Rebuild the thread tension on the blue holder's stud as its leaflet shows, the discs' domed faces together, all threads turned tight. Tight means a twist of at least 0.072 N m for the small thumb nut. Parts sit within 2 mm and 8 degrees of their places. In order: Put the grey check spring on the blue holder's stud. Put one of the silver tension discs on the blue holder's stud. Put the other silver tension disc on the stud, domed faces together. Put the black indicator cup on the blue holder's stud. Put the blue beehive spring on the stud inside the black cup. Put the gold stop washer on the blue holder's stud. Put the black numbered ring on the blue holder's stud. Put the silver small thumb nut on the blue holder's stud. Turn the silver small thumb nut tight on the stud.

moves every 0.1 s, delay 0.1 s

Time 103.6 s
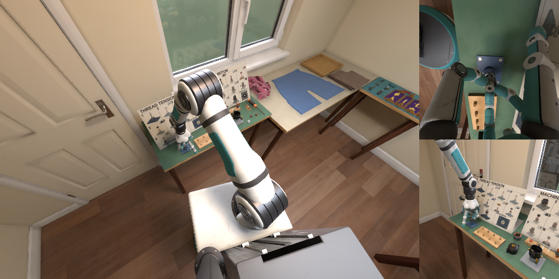C556 R457710378500600500524500597020t500482632i600468640m511514633r490515632l404469642e493565330

R501499499500447500500i507498495r499500500l489496492
R501499499500447500500i510497492l488496491
R501499499500446500500i509497492l490497492
R501499499500447500500l493498494
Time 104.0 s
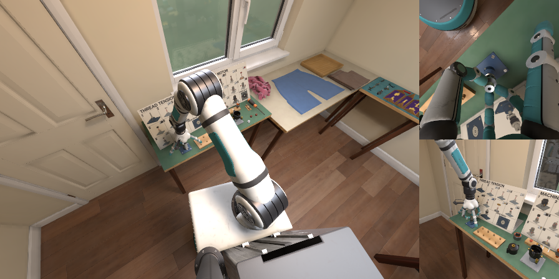C556 R457710378500600500448500586021t500482632i607466634m511515633r490515633l394465635e493565330

R501499499500447500500
R501499500500447500500i504498496l497499498
R501499500500447500500
R501499499500447500500l499500499
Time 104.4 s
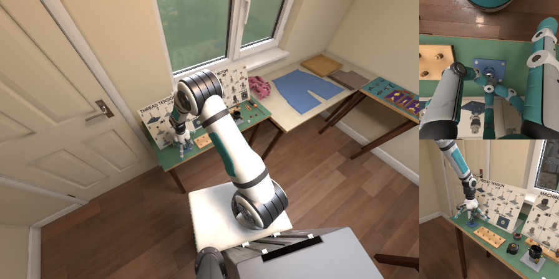C556 R457710378500600500403500524021t500482632i609464633m511515633r489515633l388464629e493565330

R501499499500447500500i504499496
R501498499500453500500t500502500i503499498m498498499r501498500
R501498499500474500500t500505500m496496499r503496500l498499498
R501499499500499501500
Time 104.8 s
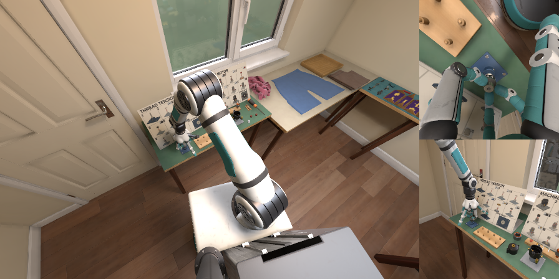C556 R457710378501600500411501455019t500483632i611464630m511514633r490514633l391465633e493565330

R501499500500526501500t500505500m497496500r503496500
R501499500500546500500t500501500m500500499r500499500
R501499500500553500500t500502498i499501501m498498498r501497498l499499499
R501500499500553500500t500504496i496502504m496497496r502496496l502500501
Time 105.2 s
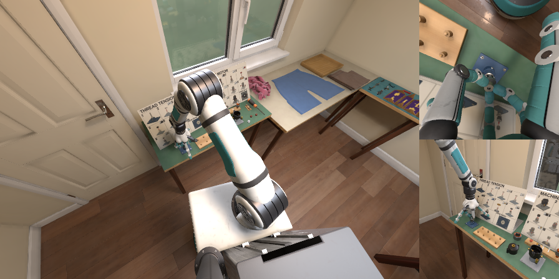C556 R457710378500600500400500497014t500485633i612463629m509512633r492513634l389464631e493565330

R502500499500553500500t500505495i494502505m496496496r503495495l505502504
R502499499500553500500t500505496i494502505l506502505
R502499499500554500500t500504497i494502505r502495497l506502505
R502499499500554500500i494502505l506502505
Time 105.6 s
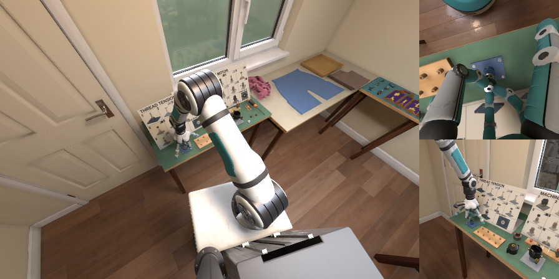C556 R457710378500600500427500569012t500486632i607465634m509511632r492512632l394465635e493565330

R502499499500553500500i494502504l506502504
R502499499500553500500i494502504l506502504
R502499499500553500500i493502504l505502503
R502499499500553500500i493502504l506502503
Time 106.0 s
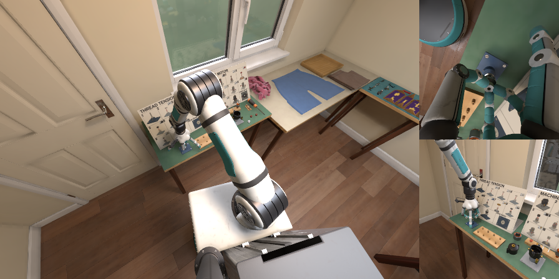C556 R457710378500600500498500600012t500486632i600468639m509511632r492512632l401468640e493565330

R502499499500553500500i493502504l505502503
R502499499500553501500i494502503m496497497l505502503
R502499499500540501500i495502503r502496497l505502502
R502499499500519500500
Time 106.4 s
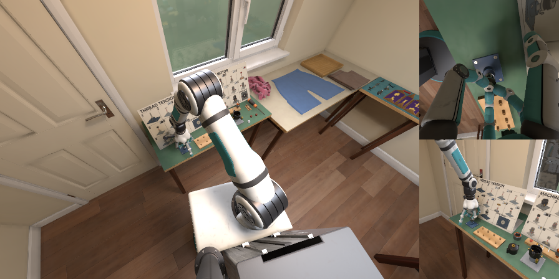C556 R457710378500600500568500574012t500486632i592470643m509511632r492512632l407470644e493565330

hold
hold
Rt500504498i499500500
R501498499500499500500t500502499m498498499r501498499
R501498499500498500500t500500499i501500500m500499500r500500501
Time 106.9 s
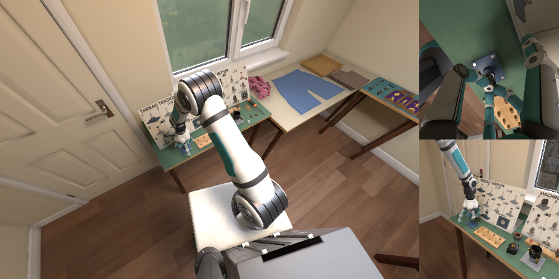C556 R457710378500600500574500567012t500486632i589471645m509511632r492512632l410471645e493565330

Rt500499500i501500500m500501500r500501500
R502499499500495500500m500501499r499501499
R501499499500477500500t500499499m500501499r499501499
R501499499500458501500t500498499i501499499m501502499r498502499l498499499
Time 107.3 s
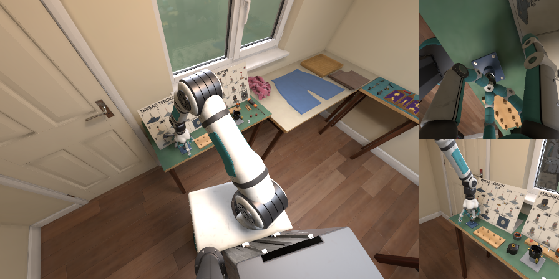C556 R457710378500600500568500573015t500484633i590471645m510512632r492513632l410471645e493565330

R501499499500449501500m501502500
R501499499500448500500r499501500
R501499499500447500500i501500500
R501499500500447500500i509497495l491497495
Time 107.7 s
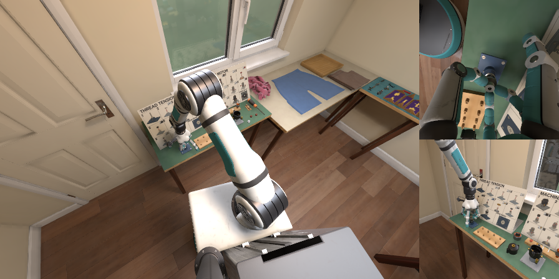C556 R457710378500600500501500600019t500482632i591470644m511514632r490515632l409470644e493565330

R501499500500447501500t500499501i515495491l485495491
R501499499500447501500i514496491r499500500
R501499499500447500500i512496491l489497492
R501499499500447500500i508498493m500501500l492497493
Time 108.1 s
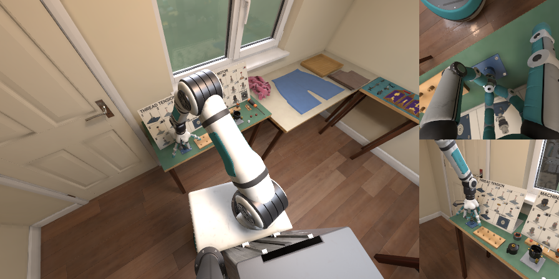C556 R457710378500600500430500571020t500482632i605466636m511514632r490515632l395466636e493565330

R501499499500447500500i506498495l493498494
R501499500500447500500
R501499500500447500500i502499498
R501499499500447500500
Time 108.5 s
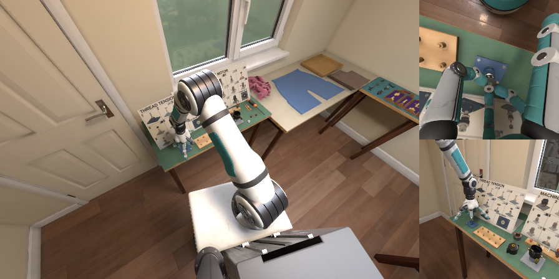C556 R457710378500600500400500501021t500481632i612464630m511515632r489515632l388464630e493565330

R501499499500457501500t500503500m498498500r502498500
R501498499500478501500t500505500m497496500r503497500
R502499499500505500500r503497500
R501499499501531500500t500505500m497496500r503496500
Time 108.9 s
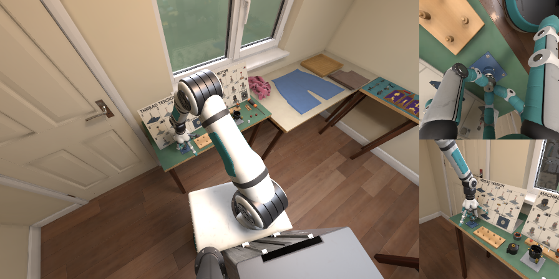C556 R457710378500600500411500455015t500485633i610464632m509513633r491513632l388464629e493565330

R501499499501548500500t500501500m500499500r500499500
R501499499500553500500t500502498i502500498m499499498r501498498l501500501
R501500499500553500500t500504496i499501501m498497497r502496496l505501504
R502500500500554500500t500505495i496502504m497496496r503495495l506502505
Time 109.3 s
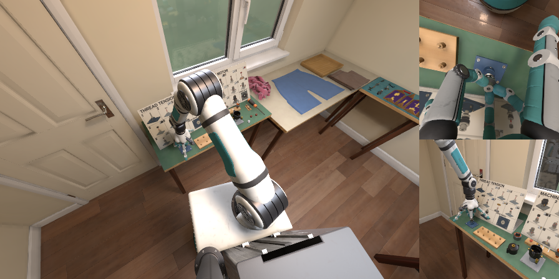C556 R457710378500600500402500521014t500486633i610464632m509512632r491513633l388464630e493565330

R502499500500554500500t500505496i494502505m497497497r502495496l506502505
R502498499500553500500i494501504m496497497r502495497l506502505
R502498499500553500500i495501504l506502505
R502499499500553501500i495501503l506502504
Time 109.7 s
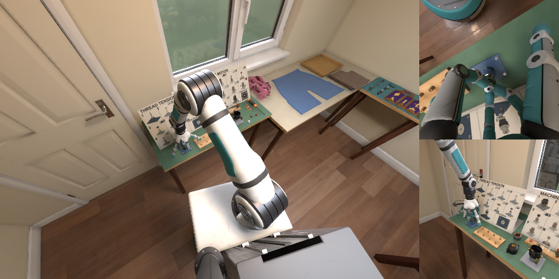C556 R457710378501600500446500584013t500487632i603467638m509511632r492513632l395466636e493565330

R502499499500553501500i495502504m495497497l506502504
R502498499500553500500t500504498i496501503l506502504
R502499499500553500500i497501502l507502504
R502499499500553500500i501500499l507502504
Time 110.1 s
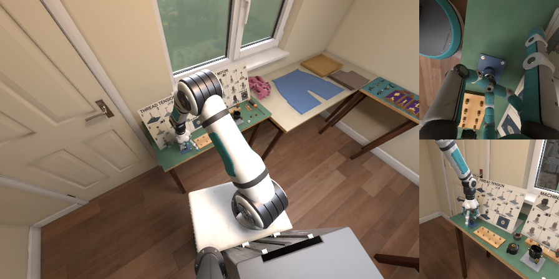C556 R457710378500600500522500598013t500486632i598468641m509511632r492513632l402468641e493565330

R502499499500552500500m496497497
R502499499500535500500t500502499i502499499m498499499r501498499l499500500
R502499498500514500500t500500499i499500501m500501500r500501500l496499498
R502499498500502500500t500499500i499500501
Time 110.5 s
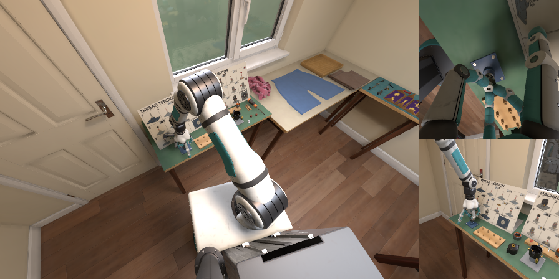C556 R457710378500600500573500568013t500486633i600468640m509511632r492513632l406469643e493565330

R502499499500497500500m500501500r499501500
R502499499500481500500t500499500m500501500
R502499499500461501500t500498500m501502500r498502500
R501499499500449501500t500497499m501502499r499501500
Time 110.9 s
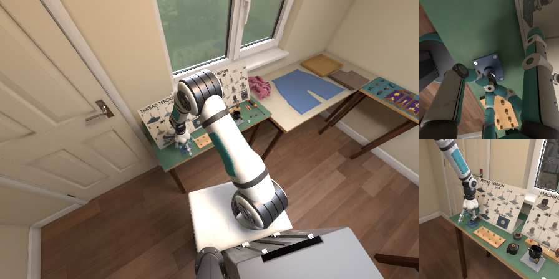C556 R457711378500600500560500580016t500484633i598468641m510513633r491514632l404469642e493565330

R501499500500447500500t500498499m502502499
R501499500500447500500t500499500m501501500
R501499499500447500500i505499497r499500500l494498496
R501498499500447500500i506498496l489496492
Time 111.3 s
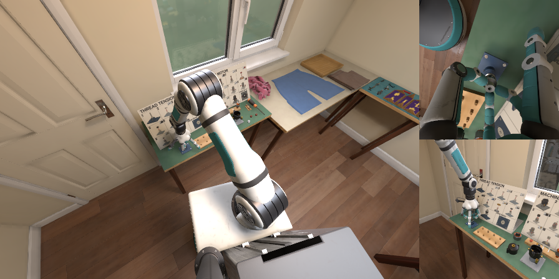C556 R457711378500600500486500599020t500482632i599468641m511515632r491515632l403469641e493565330

R501498499500447500500i511497491l488496491
R501499500500447500500i509497493m499500500l490497492
R501499500500447500500l493498495
R501499499500447500500i505498495
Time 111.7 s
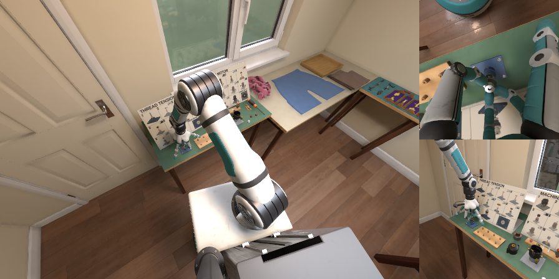C556 R457710378500600500420500560021t500482633i608465633m511515633r490515632l391465632e493565330

R501499499500447501500i504499496l498499498
R501499499500446500500i503499497
R501499500500446500500l498499498
R500499499500454500500t500502500m499498500r501498500
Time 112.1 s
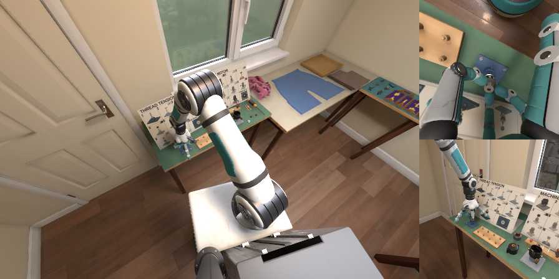C556 R457710378500600500401500484021t500482633i612464630m511515633r490515632l389464631e493565330

R501499499500474500500t500505500m497496500r502496500
R501499499500499500500t500505500m497496500r503496500l499500499
R501499500500527500500t500505500m497496500r503496500
R501499499500546500500t500499500m497496500r500500499
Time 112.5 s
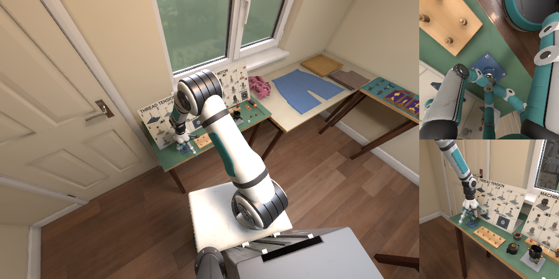C556 R457710378500600500408500461014t500485633i613463629m508512633r491513633l387463629e493565330

R501499499500553500500t500502498m499498498r501498498
R501500499500553500500t500505496i496501503m498497496r502496496l503501503
R502500500501553500500t500507495i494502505m497497495r503494496l506502505
R502499500501553500500i494502505l506502505
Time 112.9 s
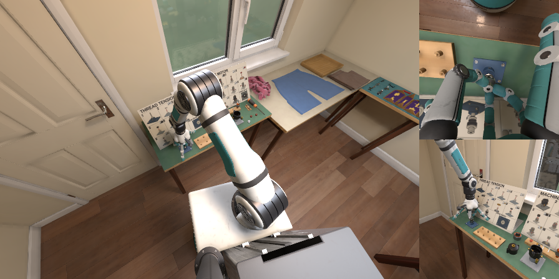C556 R457711378500600500407501536013t500486633i611464631m509511632r492513633l388464630e493565330

R502498500500553500500i494502505m496497497l506502505
R502498500500553501500t500504497i494502505l506502505
R502499499500553501500i494502504l506502505
R502499499500554500500i494502504l506502504
